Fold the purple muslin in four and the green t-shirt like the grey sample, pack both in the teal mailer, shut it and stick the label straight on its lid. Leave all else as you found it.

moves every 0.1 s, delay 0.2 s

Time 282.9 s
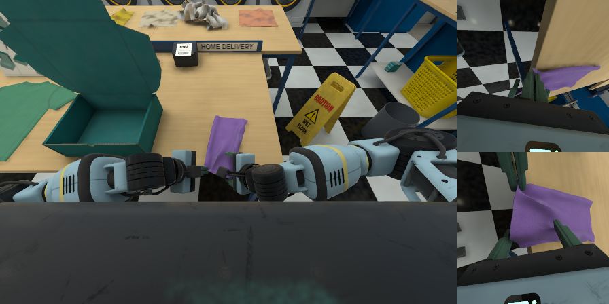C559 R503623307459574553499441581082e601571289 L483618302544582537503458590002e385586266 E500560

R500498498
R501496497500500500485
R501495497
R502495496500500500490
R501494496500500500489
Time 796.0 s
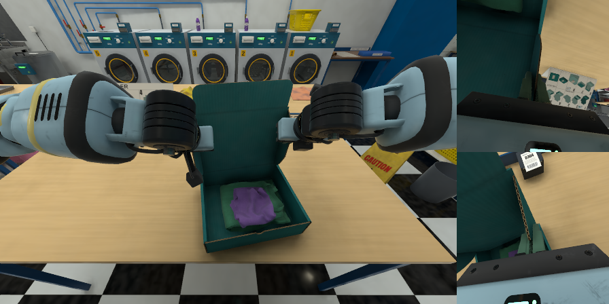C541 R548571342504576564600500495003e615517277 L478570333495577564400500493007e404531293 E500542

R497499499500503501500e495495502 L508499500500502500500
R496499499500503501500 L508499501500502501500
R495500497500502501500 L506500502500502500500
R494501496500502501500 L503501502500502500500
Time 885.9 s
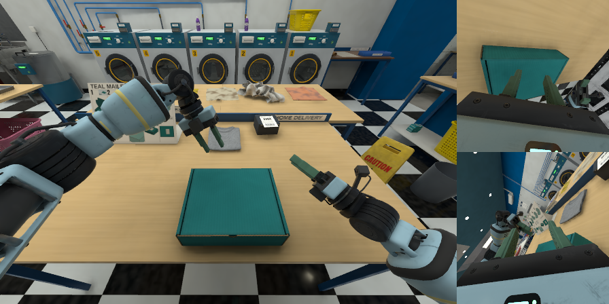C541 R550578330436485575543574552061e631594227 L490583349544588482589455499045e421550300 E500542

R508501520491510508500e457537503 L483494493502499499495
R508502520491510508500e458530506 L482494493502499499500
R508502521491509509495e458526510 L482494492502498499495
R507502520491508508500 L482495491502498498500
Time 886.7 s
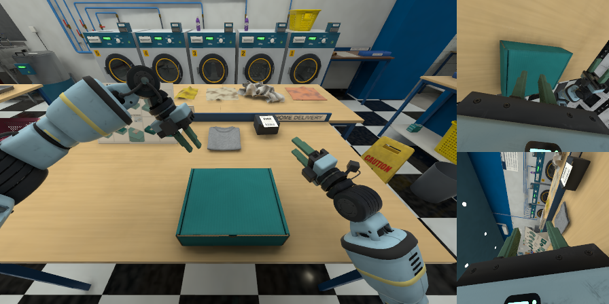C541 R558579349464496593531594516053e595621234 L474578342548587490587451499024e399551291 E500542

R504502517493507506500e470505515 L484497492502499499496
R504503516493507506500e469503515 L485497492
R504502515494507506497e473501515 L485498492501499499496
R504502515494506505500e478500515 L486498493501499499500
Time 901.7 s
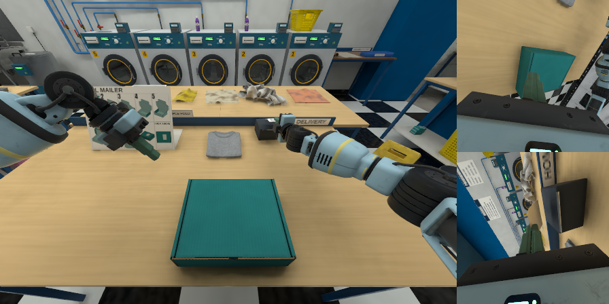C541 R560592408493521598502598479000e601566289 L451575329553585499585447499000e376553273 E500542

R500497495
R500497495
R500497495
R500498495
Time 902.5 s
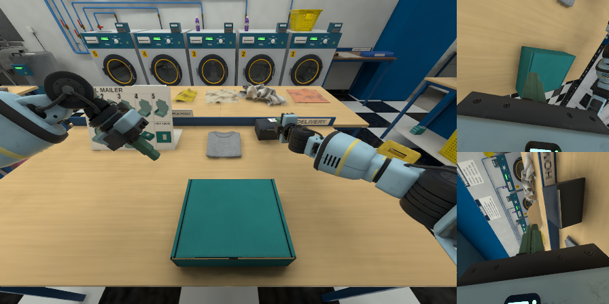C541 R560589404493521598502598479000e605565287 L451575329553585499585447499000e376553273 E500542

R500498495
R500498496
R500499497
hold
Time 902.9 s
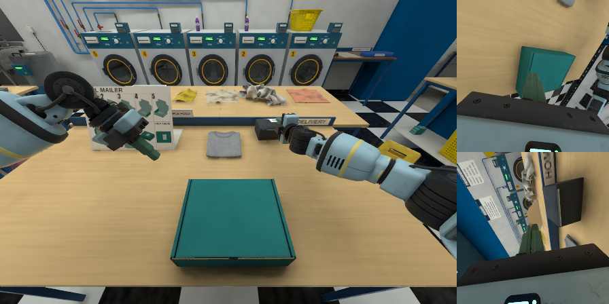C541 R560588402493521598502598479000e607565286 L451575329553585499585447499000e376553273 E500542

R500500500
hold
B499500500
B492502500
B479505500
B465508500
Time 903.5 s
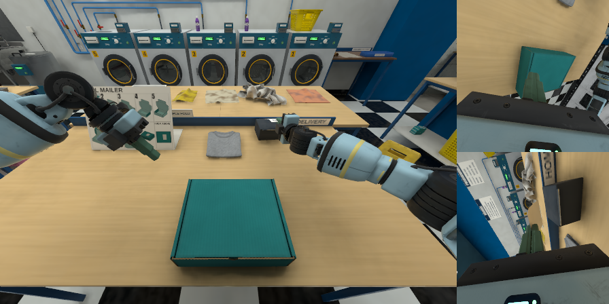C541 R560588401493521598502598479000e608564286 L451575329553585499585447499000e376553273 E500542

B453510501
B446512501
B443513500
B445513500
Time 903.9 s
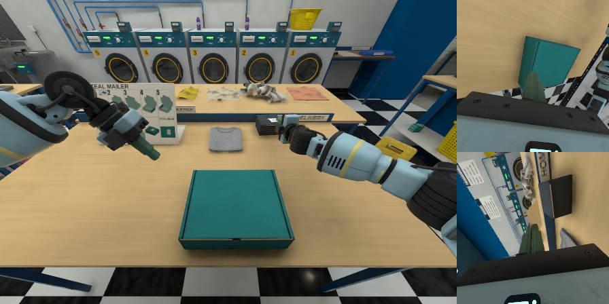C541 R560588401493521598502598479000e607564286 L451575329553585499585447499000e376553273 E500542

B451511500
B460509500
B473506500
B488503501
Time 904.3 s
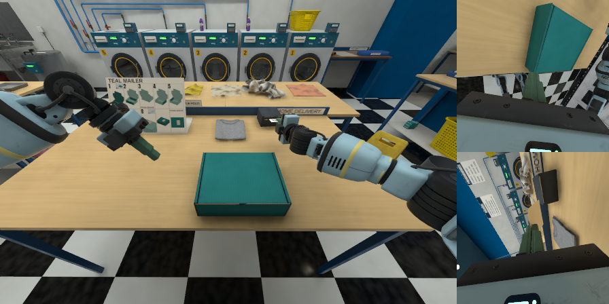C541 R560587402493520598502598480000e607565285 L451575330553585499585447499000e376553272 E500542

hold
hold
hold
hold
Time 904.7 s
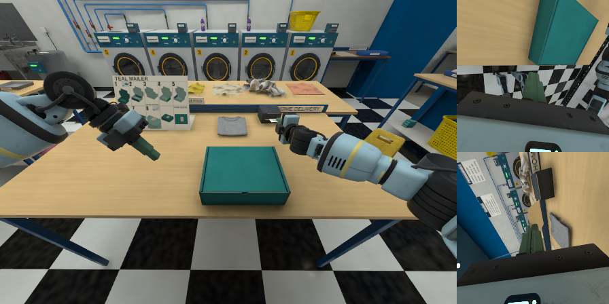C541 R560587401493521598502598480000e608564286 L451575330553585499585447499000e376553274 E500542

hold
hold
hold
R497499496 L503501502
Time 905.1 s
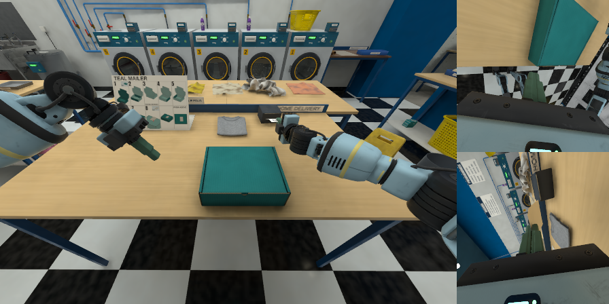C541 R560587401493521598502598479000e608564286 L451575330553585499585447499000e376553273 E500542

R494498491 L506501503
R493498489500501500500 L507502504
R493498489 L507502505
R492498489499501500500 L508502505
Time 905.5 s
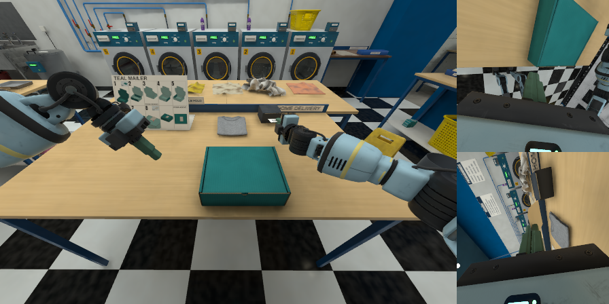C541 R559587400493521598502598479000e608564286 L452575330553585499585447499000e377553274 E500542

R491498488 L509502505
R490498486 L510503506
R490498484500501500500 L511503507
R488498483 L512503508
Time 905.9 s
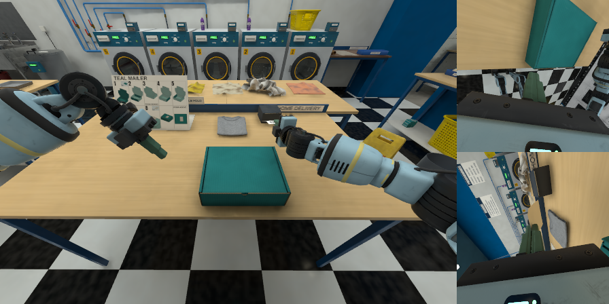C541 R555586395494522597502598479000e609565285 L456576332553585499585447499000e380554277 E500542

R487498482499501500500 L512504508
R486498480499502500500 L514504509
R485498478e499499501 L515504509
R485499478499501500500 L517504510
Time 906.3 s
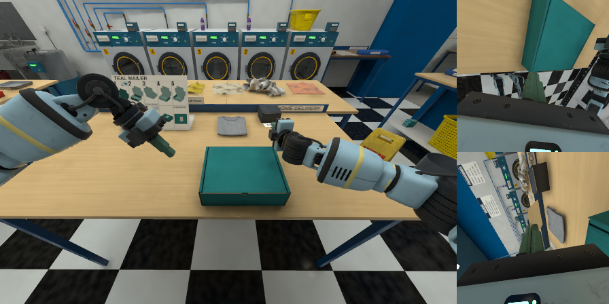C541 R550585387495522597501598478000e610565284 L461578335553585499585447499000e384554281 E500542

R485499478499501500500 L517505511
R484499477499502500500 L517505511
R484499476 L518505511
R485500476499502500500 L519504512
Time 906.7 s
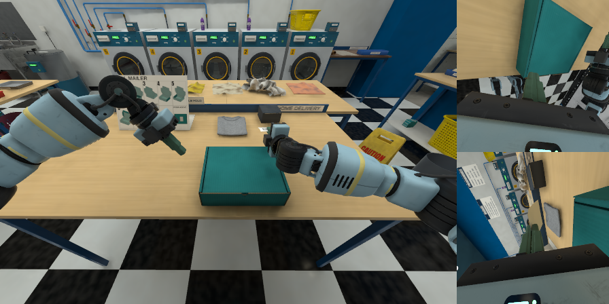C541 R543585378497523597501597477000e610566284 L468580340553585499585447499000e390555285 E500542

R486501476 L519505512
R486500477 L519505511
R486501478e494502503 L518505511
R487502479 L517505511
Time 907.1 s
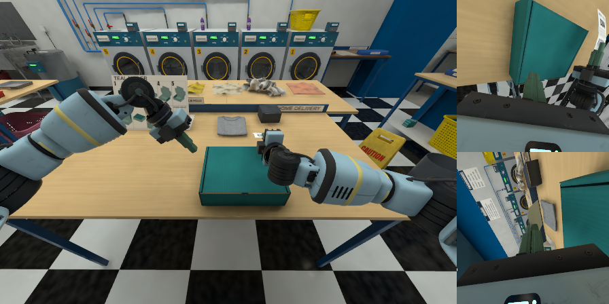C541 R537585367500524597500597476000e607568285 L476582345553585499585447499000e398556290 E500542

R488502480 L517505511
R488503481 L517504511
R489503483 L516504510
R490504484 L514504509
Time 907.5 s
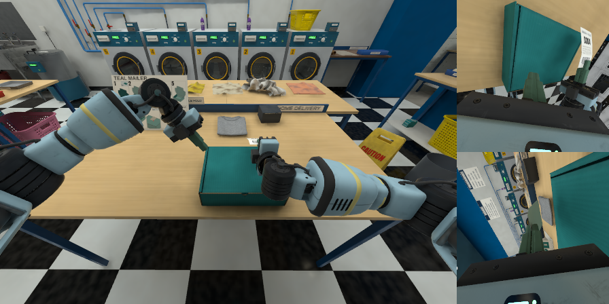C541 R531585358500524597500597476000e605570286 L484584350553585499585447499000e406556294 E500542

R491504485 L513504508
R492504487 L512503507
R494504488 L512503507
R494503490e495501502 L510503507
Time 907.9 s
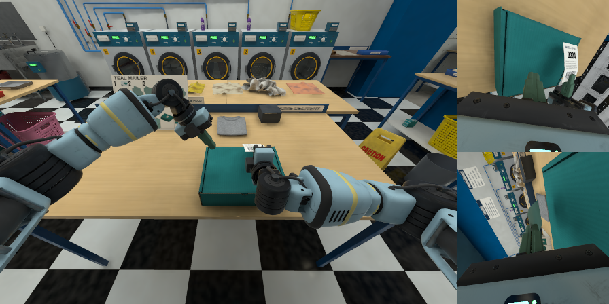C541 R526587350500524597500597476000e602573286 L490586354553585499585447499000e413556297 E500542

R495503491 L509502506
R495503492 L508502505
R496503492 L507502504
R496502493 L507502504
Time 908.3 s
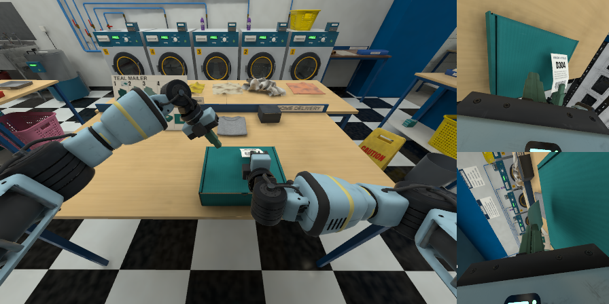C541 R524588346500524597500597476000e600574287 L495587357553585499585447499000e418556298 E500542

R497503494 L507501504
R498502496
L501500501
hold
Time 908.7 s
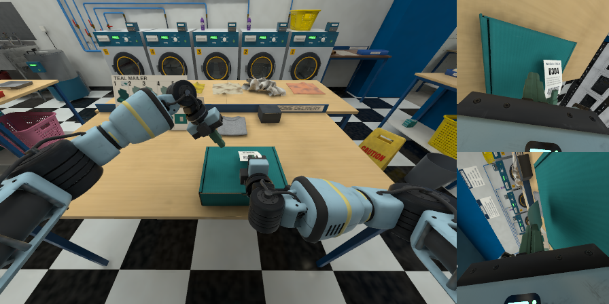C541 R522589343500524597500597476000e599575287 L498588358553585499585447499000e422555299 E500542

hold
hold
R499502501500501500500 L502501500501500501500
R498504500 L503501500
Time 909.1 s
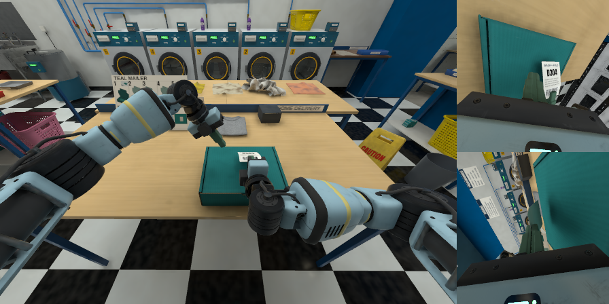C541 R522590342500524597500597476000e598576287 L498588359553585499585447499000e423555299 E500542

R498505500 L504501500
R499504500 L505501500
R499504500 L506502500
R499505500 L506502500
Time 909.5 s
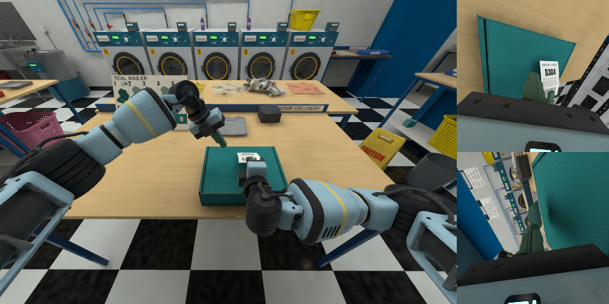C541 R521591343501524597500597476000e597577287 L499588359553585500585447499000e424555300 E500542

R499504500 L505501500
R500503500 L505501500500501500500
R500503500 L506501500
R500503500 L506501499
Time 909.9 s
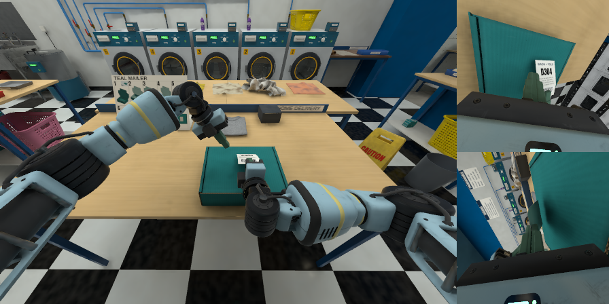C541 R521593343501524597500597476000e597578287 L501589359553585500585447499000e425555300 E500542

R500503500 L505501500
R500502500 L505501500
R500502500 L506501500
R500502499 L506501500
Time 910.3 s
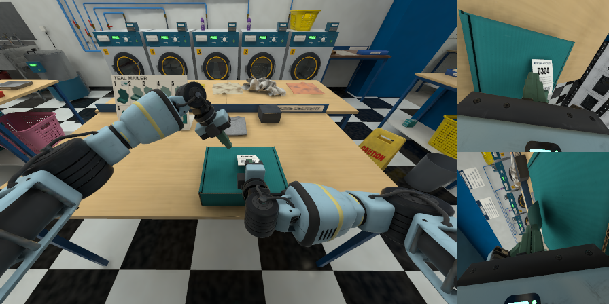C541 R521594343501524597500597476000e597578287 L504589359553585499585447498000e427555300 E500542

R500503498 L506502500
R500503499 L505502500
R500503499 L505502500
R500502499 L506501500
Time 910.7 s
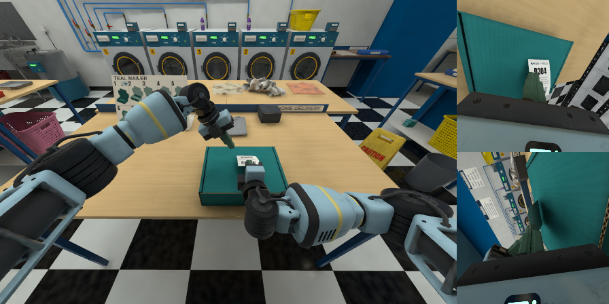C541 R521595342501524597500597476000e597579286 L506590359553585499585447498000e429555300 E500542

R500502499 L506501500
R500502499 L505501500
R500503499 L505502500
R500503499 L506502500
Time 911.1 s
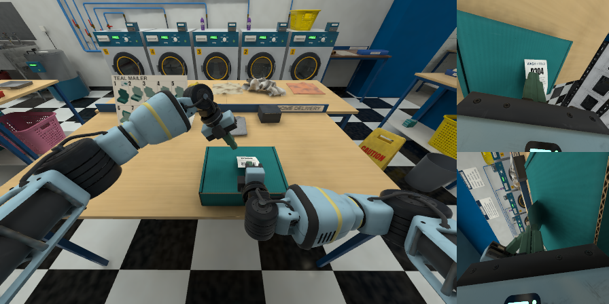C541 R521596342501524597500597476000e597580286 L509590359553585499585447498000e432555301 E500542

R500502499 L506502500
R500502499 L505502500
R500502499 L505502500
R500503499 L505502500
